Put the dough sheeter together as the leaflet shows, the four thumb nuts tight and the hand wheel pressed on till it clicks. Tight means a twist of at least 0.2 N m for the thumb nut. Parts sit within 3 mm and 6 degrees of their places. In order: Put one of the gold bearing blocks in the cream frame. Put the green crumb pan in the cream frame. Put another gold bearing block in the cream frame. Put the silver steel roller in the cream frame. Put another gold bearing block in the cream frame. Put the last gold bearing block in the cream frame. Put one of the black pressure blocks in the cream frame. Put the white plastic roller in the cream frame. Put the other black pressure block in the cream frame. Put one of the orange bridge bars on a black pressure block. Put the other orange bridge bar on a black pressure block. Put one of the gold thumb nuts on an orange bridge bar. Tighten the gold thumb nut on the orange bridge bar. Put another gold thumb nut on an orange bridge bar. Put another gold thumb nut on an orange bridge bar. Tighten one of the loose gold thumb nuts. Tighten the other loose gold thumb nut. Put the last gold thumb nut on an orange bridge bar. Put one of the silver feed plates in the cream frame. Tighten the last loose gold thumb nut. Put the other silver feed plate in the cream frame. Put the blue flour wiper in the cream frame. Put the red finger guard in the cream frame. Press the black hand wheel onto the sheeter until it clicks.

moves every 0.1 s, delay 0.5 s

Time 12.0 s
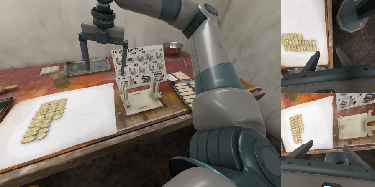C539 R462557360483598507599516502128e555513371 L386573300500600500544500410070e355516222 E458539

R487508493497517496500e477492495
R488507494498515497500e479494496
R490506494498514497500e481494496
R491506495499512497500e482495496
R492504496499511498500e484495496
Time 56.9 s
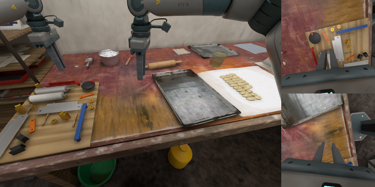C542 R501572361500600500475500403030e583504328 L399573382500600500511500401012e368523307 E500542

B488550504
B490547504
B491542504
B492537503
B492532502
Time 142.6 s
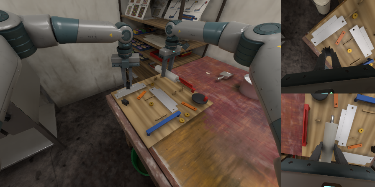C542 R541599408500600500420500439043e587528335 L481595378500600500600500509020e409521333 E500542

R486474470499457500500 L460473501500480500500
R485474471499457500500 L476484500500488501500
R486474471499457500500
R486473471500456500500
R487473470500457500500e500490496
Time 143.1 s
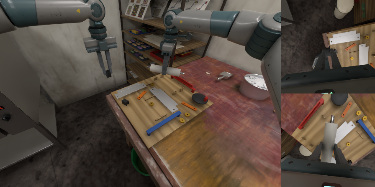C542 R536588398500600501470501405043e591521332 L455577380500600501585499552020e393511322 E500542

R487475473500460500500e499491497
R489479477500466500500e498492498
R493485485500478500500
R497492492500489500500
hold
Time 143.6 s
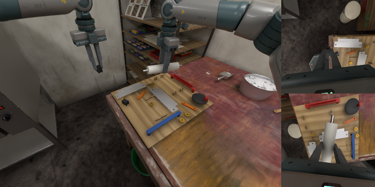C542 R530578386500600500531500405043e594517330 L446572380500600500577500564020e388508318 E500542

hold
R500498498
hold
hold
hold
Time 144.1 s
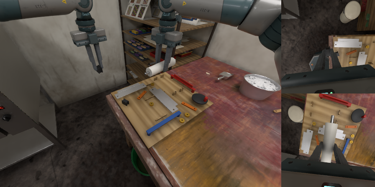C542 R526572379500600501564500423043e594514328 L446572380500600500577500564020e388508318 E500542

L501498499
R501498498
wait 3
L501499498
hold
B497500497
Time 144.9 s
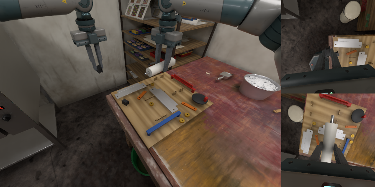C542 R526572379500600500564500423043e594514328 L446572380500600500577500564020e388508318 E500542

B488499488
R501497498 B474499476
B461498463
B449498453
L502496496 B441498445
B436499440
B435499437
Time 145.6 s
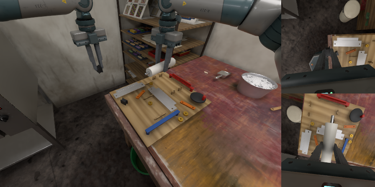C542 R526573379500600500564500423043e594514328 L447573380500600500577500564020e387508317 E500542

B436499438
B440499443
B447499450
L499500500500500499500 B458499460
B471499471
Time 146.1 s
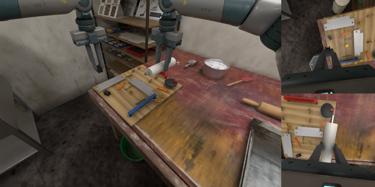C542 R526572379500600501564501423043e592514333 L446572380499600500577500564020e385508319 E500542

B485499485
B494496491
B494489487
B489479475
B482469461
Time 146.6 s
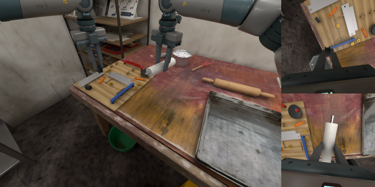C542 R526572380500600501564501423043e593515332 L446572381499600501577500564020e386508320 E500542

R508494493501500501500 L507493493 B475459449
B470452440
B467447433
B465444428
B463443427
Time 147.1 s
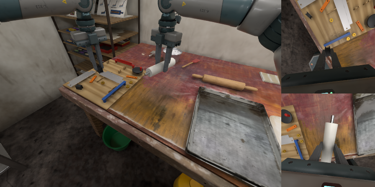C542 R527573379501600500564499423043e593514329 L447573380501600500577499564020e387508316 E500542

R500497498 B464443428
B466446430
B469451436
B473457445
B479465456
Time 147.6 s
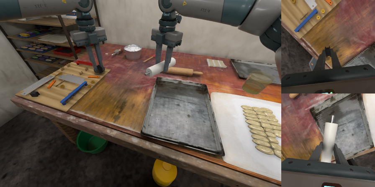C542 R526572379500600500564500423043e589514331 L447572380500600500577500564020e382508316 E500542

B485475468
B492486482
B499494491
B506494489
B513487479
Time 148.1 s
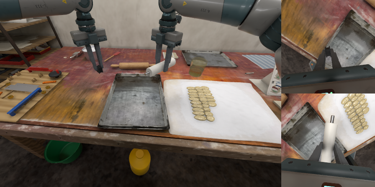C542 R526572379500600501564501423043e590514331 L446572380499600500577500564020e383508318 E500542

B520478466
B527470454
B532463443
B536457435
B539452428
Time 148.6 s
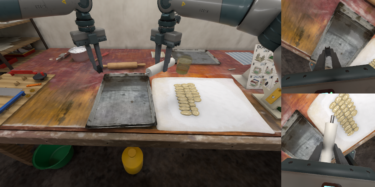C542 R527572380501600501564500423043e594515329 L447572381501600500577499564020e388508317 E500542

B542449423
B543448419
B543447419
B542448420
B541450424
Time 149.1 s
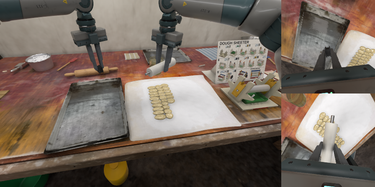C542 R527572379500600500564500423043e590515328 L447572380500600500577500564020e384508313 E500542

B538455430
B534460438
B528466447
B523473458
L498498497 B517481470
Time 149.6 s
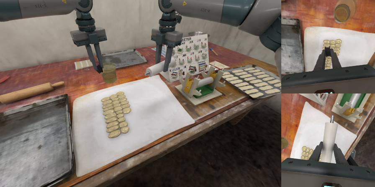C542 R526572379500600500564500423043e589514328 L447572380500600500577500564020e382508312 E500542

B510490483
hold
hold
hold
hold
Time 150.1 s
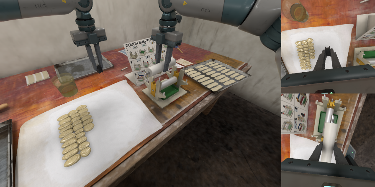C542 R526572379500600500564500423043e591514327 L446572380499600500577500564020e384508315 E500542

hold
hold
hold
hold
R504500507
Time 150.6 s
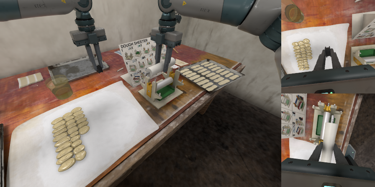C542 R527572379501600501564500423043e595514328 L447572380501600500577499564020e388508318 E500542

R509504519500501500500
R516513536500503500500
R520521545500504500500
R517534540
R512544527
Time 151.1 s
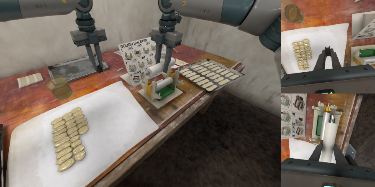C542 R526572379500600500564500423043e594514328 L447572380500600500577500564020e388508318 E500542

R506545512
R503538503
R501523499
hold
hold
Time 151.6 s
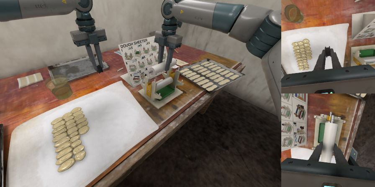C542 R533581393500600499561499421043e591520331 L447572380500600500577500564020e388508318 E500542

hold
hold
hold
R501498499
hold
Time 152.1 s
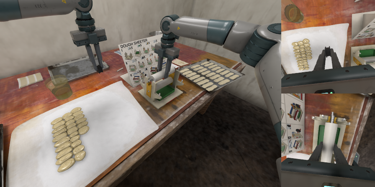C542 R533594396500600500561500421043e592528333 L447572380500600500577500564020e387508318 E500542

R501497499
R501497499
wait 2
R501505499
R502512499500501500500
R502516499
R502514499e499507502
R501510498e498506502
R500508498e498506502
R500507498e498506502
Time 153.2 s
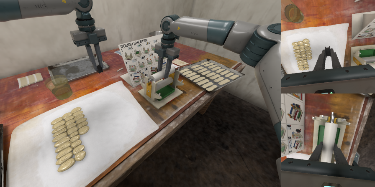C542 R534594396500600500561500421043e593529334 L447572380500600500577500564020e388508318 E500542

R500507499e498507502
Re497505502
hold
hold
R500498499
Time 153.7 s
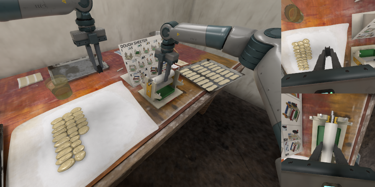C542 R534600396500600500560500420043e593531334 L447572380500600500577500564020e388508318 E500542

hold
hold
hold
hold
hold
hold
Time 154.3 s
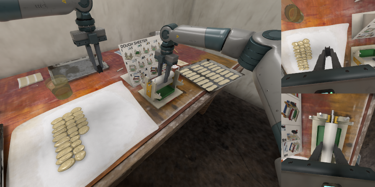C542 R534602396500600500560500420043e593532334 L447572380500600500577500564020e388508318 E500542

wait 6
R500500499500500500514
R501501498500500500510
R501502498
hold
R501501499
hold
R501496499 L506499499
R501489499 L517499499
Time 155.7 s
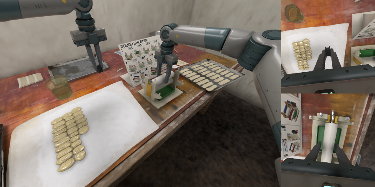C542 R534602396500600500560500420053e593532334 L447572380500600500577500564020e388508318 E500542

R500476499500500501500 L535499500500501500500
R500459499 L554499500
R502445499 L569498501
R506438497 L577498500500501500500
R516444494500505500500 L579498500
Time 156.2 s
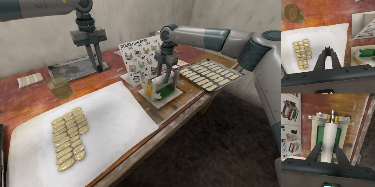C542 R534603396500600500560500420053e593533334 L447572380500600500577500564020e388508318 E500542

R529460491500516500500 L580499500501502500500
R543476488500528500500 L580499500e570499517
R556488484500537500500 L580499501501502500500e573501514
R564493482500540500500e547493475 L577503501e571505511
R568494480499541500500 L570512500
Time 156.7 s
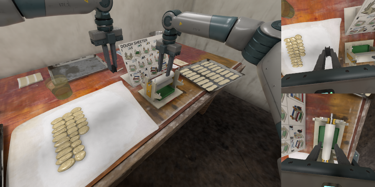C542 R535587396500600500560500420053e593525333 L468572381500600500577500563020e403506325 E500542

R568494480499542500500 L554522499500501499500
R567494480499542500500 L532529499
R567494481499542499500 L513529500
R566494481499541499500 L502522500
R560494482499537499500 L499513499
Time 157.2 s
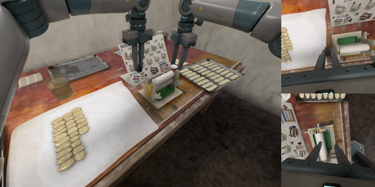C542 R552576391499600501528501404053e606519325 L500572381499600500579501561020e431506331 E500542

R550496485500530499500e525501478
R534496489500521500500e516499484
R518498494
R506498497500505500500
hold
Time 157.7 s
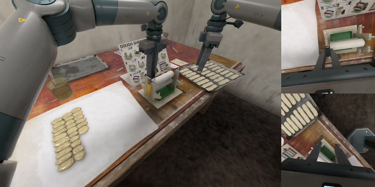C542 R580574384499600500469500405053e624519312 L514582381500600499579500561020e443512334 E500542

L498499499
hold
hold
hold
hold
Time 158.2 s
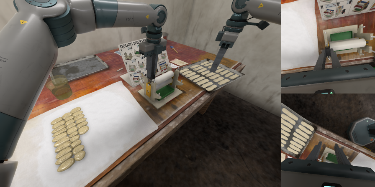C542 R594573380499600500443499418053e632519304 L514584381500600500579500561020e442512335 E500542

R497499499 L498499499
hold
hold
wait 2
L498500497
L497501496501499500500
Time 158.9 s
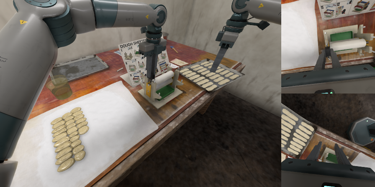C542 R594573380499600500442499418053e632518304 L514584381500600500579500561020e442512335 E500542

hold
L498500498
L499502498
L499506499
L499510499
L499513499
L499516499
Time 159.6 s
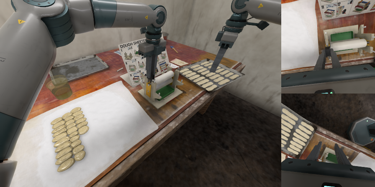C542 R594573380499600500442499418053e632518304 L513584381500600500579500561020e441512335 E500542

L499522499
L498520500
L499512499
hold
hold
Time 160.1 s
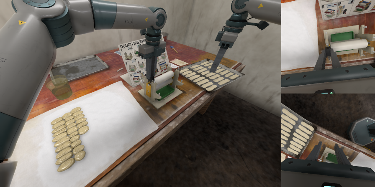C542 R594573380499600500442500418053e632519305 L513586381500600501579499561020e441513335 E500542

hold
hold
L499499499
hold
hold
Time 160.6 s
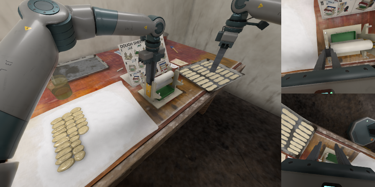C542 R594573380499600500442499418053e632518304 L513592381500600500579500561020e440516336 E500542

hold
L499500499500500500514
L499501499500500500510
L499502498
hold
hold
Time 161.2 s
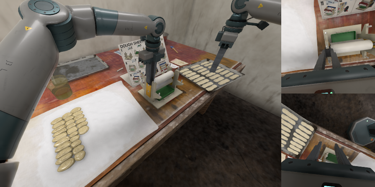C542 R594573380499600500442499418053e632519304 L513592381500600500579500561020e441516336 E500542

hold
L498497499
L498488499
L496474499
L491456499500499500500
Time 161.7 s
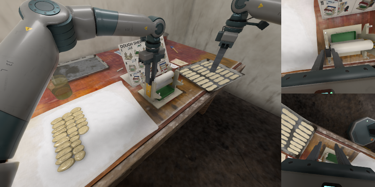C542 R594573380499600500442499418053e632518304 L513593381500600500579500561030e441516336 E500542

R499498498 L478448498500495500500
L454456498500487500500
L432471498500479500500
L418483498500475500500
L420488498499476500500
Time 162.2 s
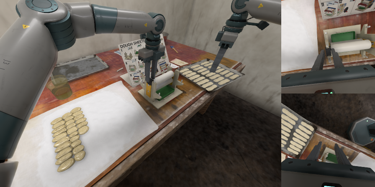C542 R594573380499600500442499418053e632518304 L513589381500600500579500561030e441515336 E500542

L434491497499480500500
L453494498499486500500
L474497498499492501500
hold
hold
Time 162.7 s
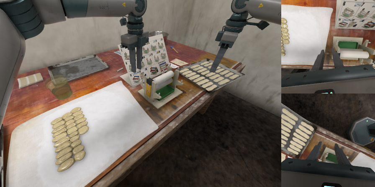C542 R593573380499600500442499418053e632518304 L491575381500600501563499578030e425506331 E500542

L499499499
hold
hold
B497502504
B489505513
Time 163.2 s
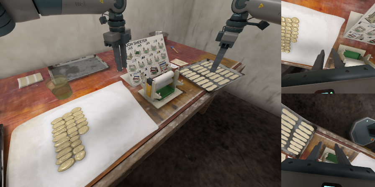C542 R594573380499600500442499418053e632519304 L476573381500600499550501587030e410504327 E500542

B480508525
L496497496501500499500 B470512537
B462515547
R497498497500500499500 B453518556
B447520565
B441522572
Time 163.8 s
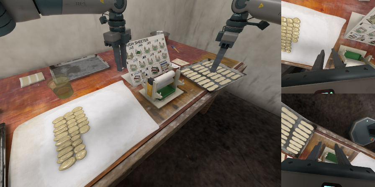C542 R594574379499600500442499418053e631518303 L476573380499600499550501587030e410504326 E500542

B437523577
B434523581
R500498498 B433524583
B433524583
B434524581
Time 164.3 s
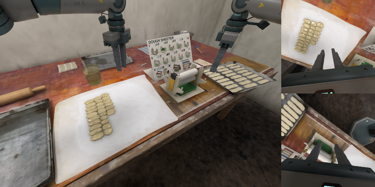C542 R593573379499600500442499418053e632518304 L476573380500600500550501587030e410504326 E500542

B437523577
B441521572
B447519566
B454517558
B462515548
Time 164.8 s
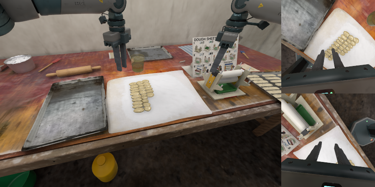C542 R594573379500600500442499418053e633518304 L476573381500600500550500587030e410504326 E500542

B470513537
B479509526
B489505514
B498502506
L502500500 B506504505
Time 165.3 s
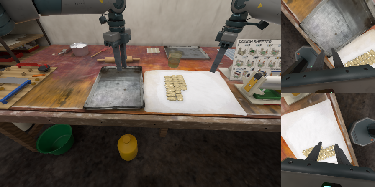C542 R594573380500600500442500418053e633519305 L476573381500600500550500587030e411504327 E500542

B513508511
B519514518
B525518524
B531523529
B536527535
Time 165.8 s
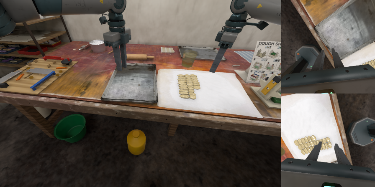C542 R594573380500600500442500418053e632519306 L476573381500600500550500587030e411505328 E500542

B541531540
B545534544
B549537548
B552540551
B554542554
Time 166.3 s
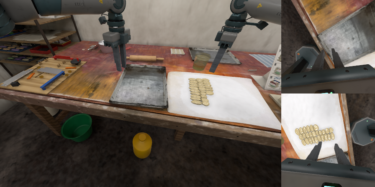C542 R593573380500600500442500418053e632518305 L476573381500600500550500587030e410504327 E500542

B556543556
B557544557
B557544557
B557544556
B556543555
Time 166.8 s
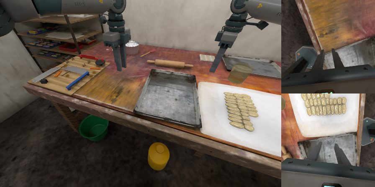C542 R593573380500600500442499418053e631518305 L476573381500600500550500587030e409504327 E500542

B554542553
B551539551
R499498498 B548537548
B544533544
B539530539
